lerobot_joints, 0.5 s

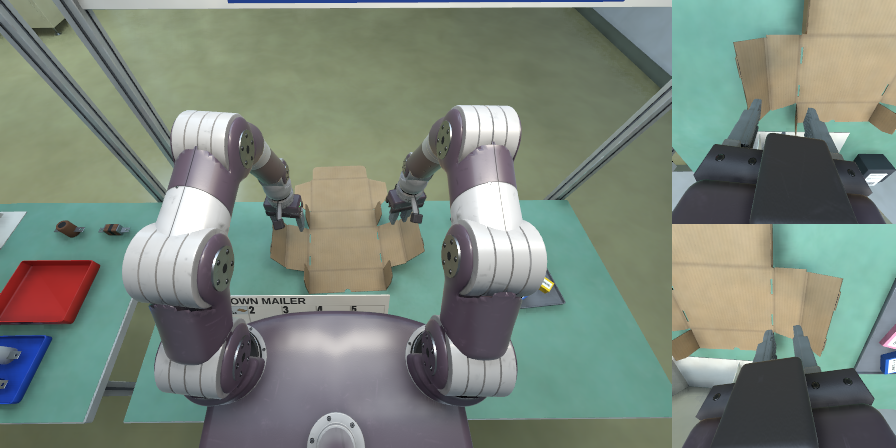R joints 1 37 24 91 4 29 -20, 474 -191 177, 0 3 -100, 27 -96 -3, 27. L joints -6 31 34 88 5 30 -7, 449 140 175, -4 -4 -100, -13 -99 5, 62. Torso joints 883. Base. Head 0 58. Camera 12 -1 884, 53 0 -85, 0 -100 0
{"right_j1.pos": 1.2, "right_j2.pos": 36.7, "right_j3.pos": 23.7, "right_j4.pos": 90.8, "right_j5.pos": 3.5, "right_j6.pos": 28.7, "right_j7.pos": -19.6, "right_grip.pos": 29, "left_j1.pos": -5.7, "left_j2.pos": 30.5, "left_j3.pos": 33.5, "left_j4.pos": 87.8, "left_j5.pos": 5.1, "left_j6.pos": 30.1, "left_j7.pos": -6.5, "left_grip.pos": 66, "t1.pos": 882.9, "forward.pos": 0.0, "left.pos": 0.0, "turn_left.pos": 0.0, "pan.pos": 0.0, "tilt.pos": 58.1}

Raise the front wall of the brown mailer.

{"right_j1.pos": -10.1, "right_j2.pos": 41.3, "right_j3.pos": 26.5, "right_j4.pos": 88.5, "right_j5.pos": 0.6, "right_j6.pos": 23.2, "right_j7.pos": -49.1, "right_grip.pos": 9, "left_j1.pos": -9.6, "left_j2.pos": 31.8, "left_j3.pos": 37.9, "left_j4.pos": 90.0, "left_j5.pos": 4.8, "left_j6.pos": 27.1, "left_j7.pos": -38.1, "left_grip.pos": 79, "t1.pos": 882.9, "forward.pos": 0.0, "left.pos": 0.0, "turn_left.pos": 0.0, "pan.pos": 0.0, "tilt.pos": 58.0}
